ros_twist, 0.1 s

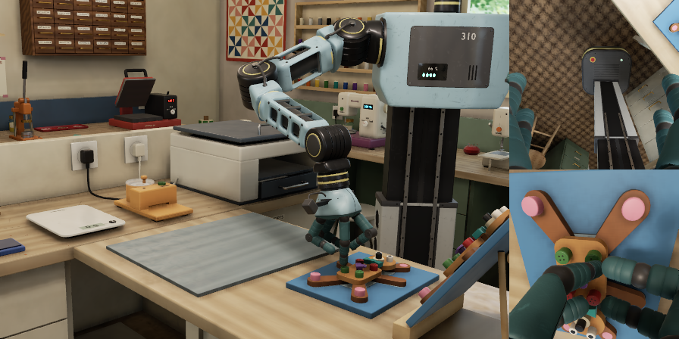R 499 -275 59, 16 17 -97, -64 -73 -23, 0, tips 1 2 132, 19 13 106, -19 13 106, -19 -12 106. L 393 115 400, 0 0 -100, 0 -100 0, 112, tips 19 66 131, 19 -66 131, -19 -66 131, -19 66 131. Base. Camera 1587 -414 455, -98 -3 -21, -3 100 2

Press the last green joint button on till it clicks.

right_twist: {linear: {x: -0.020, y: 0.016, z: 0.032}, angular: {x: 0.00, y: 0.00, z: 0.00}}
right_gripper: {position: 0.001}
right_thumb: {thumb_x: 0.000, thumb_y: 0.000, thumb_z: 0.000}
right_index: {index_x: 0.000, index_y: 0.000, index_z: 0.000}
right_middle: {middle_x: 0.000, middle_y: 0.000, middle_z: 0.000}
right_ring: {ring_x: 0.000, ring_y: 0.000, ring_z: 0.000}
left_twist: {linear: {x: 0.010, y: -0.009, z: -0.002}, angular: {x: 0.00, y: 0.00, z: 0.00}}
left_gripper: {position: 0.112}
left_thumb: {thumb_x: 0.000, thumb_y: 0.000, thumb_z: 0.000}
left_index: {index_x: 0.000, index_y: 0.000, index_z: 0.000}
left_middle: {middle_x: 0.000, middle_y: 0.000, middle_z: 0.000}
left_ring: {ring_x: 0.000, ring_y: 0.000, ring_z: 0.000}
cmd_vel: {linear: {x: 0.000, y: 0.000}, angular: {z: 0.00}}
